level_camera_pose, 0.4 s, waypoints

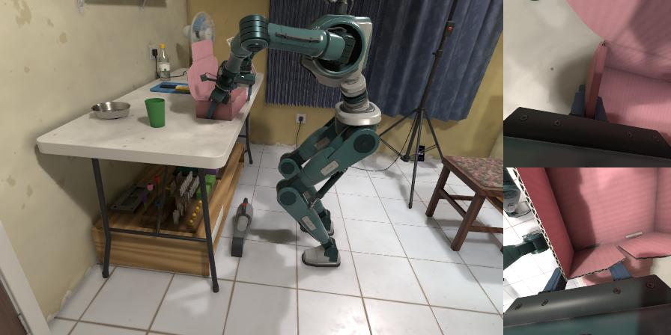R -36 386 1494, -7 100 1, -98 -7 21, 62. L -162 392 1215, -43 90 8, 18 0 98, 9. Base. Camera 1153, 2 47 88, 100 -4 0
R491597623493600501402493521062 L460598554457590508518500598009 B500500500

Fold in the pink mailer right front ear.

R491596617496600500402496521044 L460600554457590509519499598000
